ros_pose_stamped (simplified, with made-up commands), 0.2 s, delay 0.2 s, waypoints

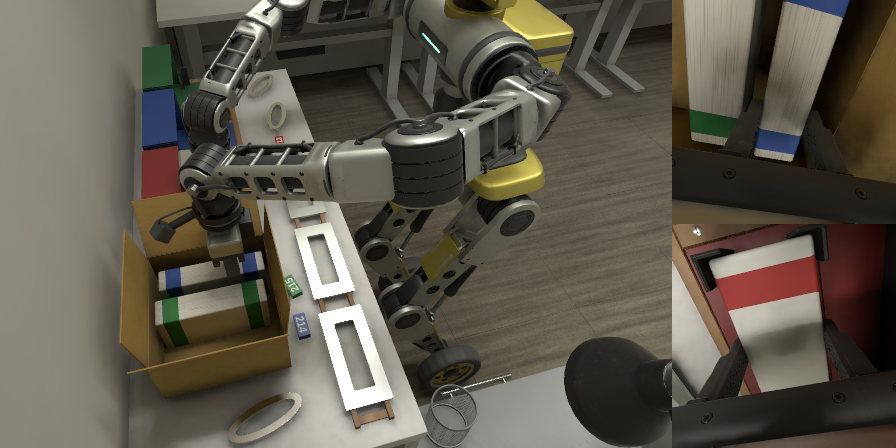R 547 42 53, 11 0 -99, 99 -1 11, 70. L 534 225 80, 0 -1 -100, -1 -100 1, 41. Base. Camera 505 737 711, -19 -65 -74, -96 28 0
right_pose: {position: {x: 0.5471, y: 0.0422, z: 0.0529}, orientation: {x: 0.711, y: 0.701, z: 0.038, w: 0.040}}
right_gripper: {position: 0.0704}
left_pose: {position: {x: 0.5345, y: 0.2245, z: 0.0803}, orientation: {x: 1.000, y: -0.007, z: -0.001, w: 0.005}}
left_gripper: {position: 0.0410}
base: {forward: 0.0000, left: 0.0000, turn_left: 0.000}

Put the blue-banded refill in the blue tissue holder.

right_pose: {position: {x: 0.5474, y: 0.0419, z: 0.0531}, orientation: {x: 0.711, y: 0.701, z: 0.039, w: 0.041}}
right_gripper: {position: 0.0844}
left_pose: {position: {x: 0.5346, y: 0.2248, z: 0.0809}, orientation: {x: 1.000, y: -0.011, z: -0.007, w: 0.007}}
left_gripper: {position: 0.0390}
base: {forward: -0.0002, left: 0.0000, turn_left: 0.000}
